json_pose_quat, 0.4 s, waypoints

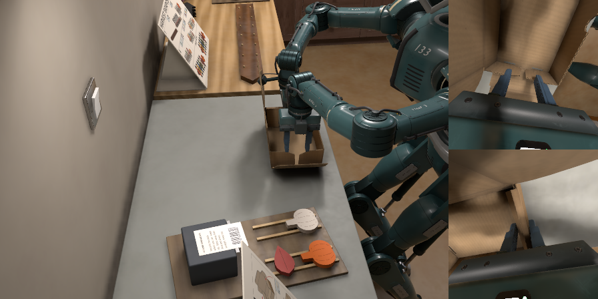R 438 -115 31, -1 1 -100, 0 -100 -1, 24. L 436 98 74, 1 0 -100, -100 -1 -1, 48. Base. Camera 605 1174 927, 3 -78 -62, -100 0 -5
{"right": {"position": [0.438, -0.115, 0.031], "rotation": [0.004, -1.000, -0.002, 0.005], "gripper": 0.024}, "left": {"position": [0.436, 0.098, 0.074], "rotation": [0.005, -0.710, 0.705, -0.005], "gripper": 0.048}, "base": [0.000, 0.000, 0.000]}

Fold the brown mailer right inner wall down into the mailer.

{"right": {"position": [0.438, -0.121, 0.032], "rotation": [-0.001, -1.000, 0.001, 0.006], "gripper": 0.011}, "left": {"position": [0.436, 0.099, 0.068], "rotation": [0.004, -0.710, 0.705, -0.004], "gripper": 0.049}}
